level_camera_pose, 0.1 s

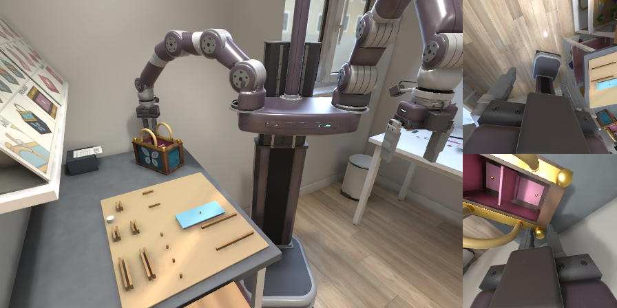R -383 438 1099, 0 100 0, -100 0 0, 29. L 417 253 503, 0 100 0, -100 0 -1, 94. Base. Camera 578, 1 45 89, 100 -1 0
R404610525500600500400500500029 L604563376500600500400500499094 B500500500

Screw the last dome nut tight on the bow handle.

R404610525500600499405500532018
